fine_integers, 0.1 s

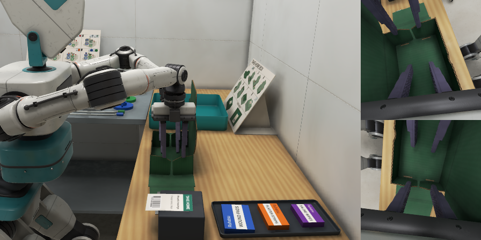R 496 -99 80, 1 -1 -100, 100 -1 1, 51. L 490 11 42, 1 -57 -82, -99 12 -9, 42. Camera 432 -1148 564, 7 94 -33, 100 -7 3
49628,-9851,8028,22197,22042,41,5079,48992,1053,4247,17490,-20331,6383,4226

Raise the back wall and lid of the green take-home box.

49723,-9667,6946,22265,22156,-36,5039,48284,4031,7112,16138,-23560,6600,4023
